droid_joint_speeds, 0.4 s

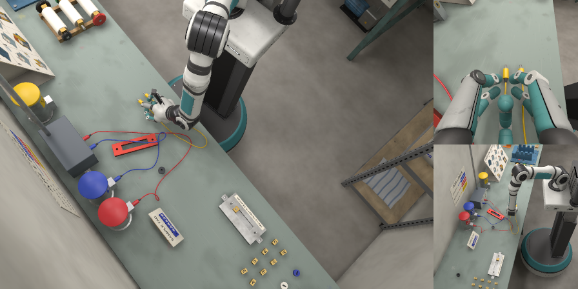R joints -23 63 114 115 -50 140, 425 -32 44, 0 -75 -66, -59 53 -61, 27, tips 0 -25 147, 23 -8 146, 11 15 146, 12 -17 93, -18 -6 147. Torso joints 872. Base. Camera 851 408 1323, -35 -9 -93, -62 77 16

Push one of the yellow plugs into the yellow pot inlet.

[0.14, 0.17, -0.07, -0.22, 0.04, 0.12, 0.83, 0.000, 0.000, 0.000, 0.000, 0.000, 0.000, 0.000, 0.000, 0.000, 0.000, 0.000, 0.000, 0.000, 0.000, 0.000, 0.000, 0.000, 0.000, 0.000]
